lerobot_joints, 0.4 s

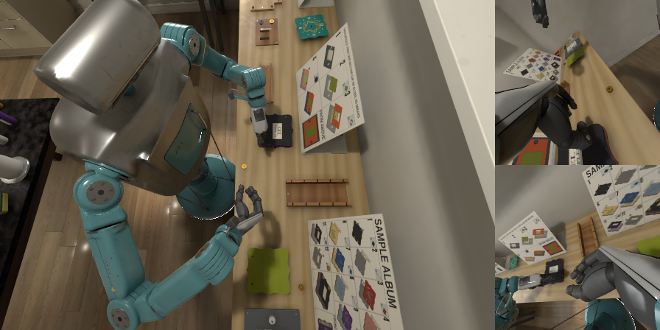R joints 51 54 -32 123 -80 74 -93, 388 -107 1099, -45 83 -33, 75 15 -64, 13, tips 15 33 125, 21 61 126, 4 61 126. L joints 10 31 -13 141 50 -90 -12, 339 151 921, 2 -3 -100, -55 83 -4, 18, tips 17 -24 107, 17 -70 108, 6 -43 75. Torso joints 315. Base. Camera 472 -216 1718, -16 28 -95, 94 32 -6
{"right_j1.pos": 51.3, "right_j2.pos": 53.5, "right_j3.pos": -32.3, "right_j4.pos": 122.5, "right_j5.pos": -79.8, "right_j6.pos": 73.7, "right_j7.pos": -93.1, "right_grip.pos": 14, "right_thumb_x.pos": 14.9, "right_thumb_y.pos": 32.8, "right_thumb_z.pos": 124.7, "right_index_x.pos": 20.9, "right_index_y.pos": 60.6, "right_index_z.pos": 125.5, "right_middle_x.pos": 4.3, "right_middle_y.pos": 61.1, "right_middle_z.pos": 125.5, "left_j1.pos": 10.0, "left_j2.pos": 31.4, "left_j3.pos": -12.9, "left_j4.pos": 140.9, "left_j5.pos": 50.5, "left_j6.pos": -90.2, "left_j7.pos": -11.5, "left_grip.pos": 19, "left_thumb_x.pos": 16.9, "left_thumb_y.pos": -23.8, "left_thumb_z.pos": 106.5, "left_index_x.pos": 16.8, "left_index_y.pos": -70.0, "left_index_z.pos": 107.9, "left_middle_x.pos": 6.0, "left_middle_y.pos": -43.4, "left_middle_z.pos": 74.5, "t1.pos": 315.5, "forward.pos": 0.0, "left.pos": 0.0, "turn_left.pos": 0.0}

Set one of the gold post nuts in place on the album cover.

{"right_j1.pos": 51.4, "right_j2.pos": 53.5, "right_j3.pos": -32.3, "right_j4.pos": 122.6, "right_j5.pos": -79.8, "right_j6.pos": 73.8, "right_j7.pos": -93.0, "right_grip.pos": 14, "right_thumb_x.pos": 14.9, "right_thumb_y.pos": 32.0, "right_thumb_z.pos": 124.2, "right_index_x.pos": 20.9, "right_index_y.pos": 61.3, "right_index_z.pos": 125.6, "right_middle_x.pos": 4.3, "right_middle_y.pos": 61.0, "right_middle_z.pos": 125.5, "left_j1.pos": 11.9, "left_j2.pos": 24.3, "left_j3.pos": -28.3, "left_j4.pos": 138.9, "left_j5.pos": 37.7, "left_j6.pos": -90.2, "left_j7.pos": -9.4, "left_grip.pos": 19, "left_thumb_x.pos": 16.3, "left_thumb_y.pos": -23.5, "left_thumb_z.pos": 106.4, "left_index_x.pos": 16.6, "left_index_y.pos": -70.1, "left_index_z.pos": 108.0, "left_middle_x.pos": 6.5, "left_middle_y.pos": -43.8, "left_middle_z.pos": 74.1, "t1.pos": 314.5, "forward.pos": 0.0, "left.pos": 0.0, "turn_left.pos": 0.0}
